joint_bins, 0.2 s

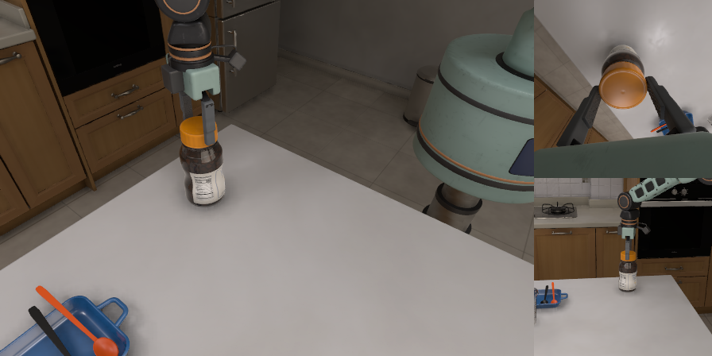R joints 75 62 -17 62 18 59 -33, 109 -701 158, 0 0 -100, 87 49 0, 64. Torso joints 304. Camera 657 -669 521, -74 13 -66, 14 99 3

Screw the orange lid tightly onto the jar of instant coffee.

120 130 113 130 144 129 197 172 128
